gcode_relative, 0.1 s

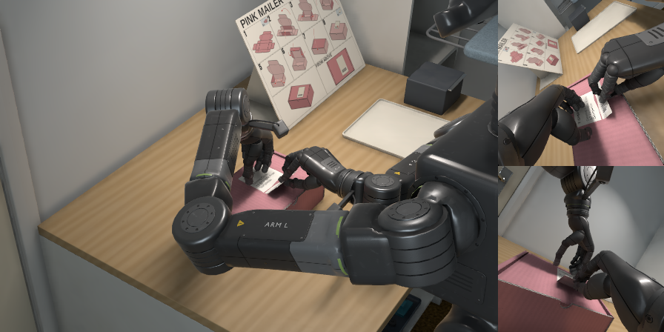R 464 -36 100, 73 4 -69, 69 -8 72, 0, tips 16 41 124, 24 50 126, 6 53 125, -10 43 56, -22 41 51. L 523 -6 102, -3 8 -100, -25 96 8, 43, tips 15 -18 124, 21 -76 126, 4 -75 125, -12 -76 121, -27 -78 109. Base. Camera -302 944 1044, 54 -60 -59, -75 -67 0

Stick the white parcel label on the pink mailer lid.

T1 M100 (thumb) 0.5 3.0 -2.5
T1 M100 (index) -0.5 -1.5 -1.0
T1 M100 (middle) 0.0 -1.5 -1.0
T2 G91 G1 X0.2 Y0.2 Z-5.8 A0.0 B0.0 C0.0 S42.9
